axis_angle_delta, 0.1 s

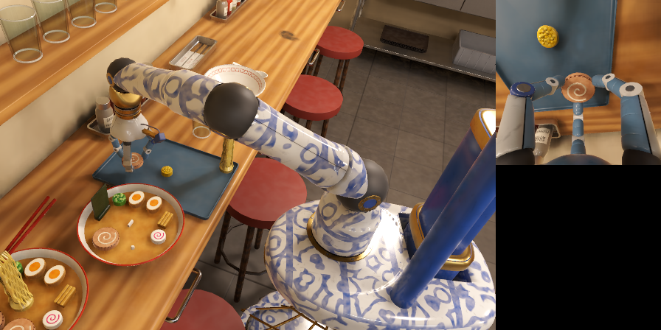R 592 -154 936, 1 0 -100, 81 59 1, 48, tips 0 -32 146, 28 16 146, -28 16 146. Base. Camera 324 642 1721, -3 -72 -69, -99 -7 11

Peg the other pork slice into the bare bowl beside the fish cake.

position: -2.2 3.5 3.9; rotation: 0.01 0.02 -1.00 21.0; gripper: 3.3; thumb: 0.0 0.7 -0.2; index: -1.1 -0.6 -0.4; middle: 1.0 -0.6 -0.4
base: 0.0 0.0 0.0
